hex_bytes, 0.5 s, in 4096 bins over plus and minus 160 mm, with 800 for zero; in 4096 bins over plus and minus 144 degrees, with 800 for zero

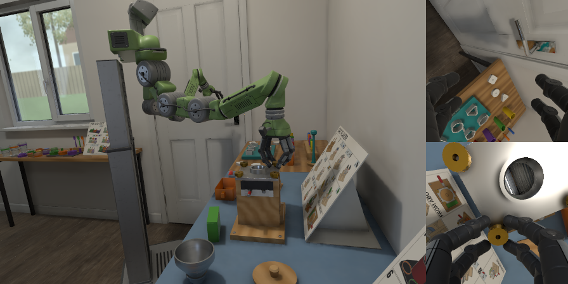R 191 272 846, 0 100 0, -77 0 64, 16, tips 19 -16 147, 18 16 147, -18 16 146, -18 -17 146. L 13 137 1911, 44 81 39, 61 -59 54, 98, tips 19 57 147, 18 -57 147, -18 -57 147, -18 57 147. Base. Camera 466, -2 21 98, 100 8 0

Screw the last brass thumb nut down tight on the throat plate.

8048027FB7FF800471FC380086F8008007A58038007B88008008597FB80080080080080080038F800800800800800800800800800800800800800800800
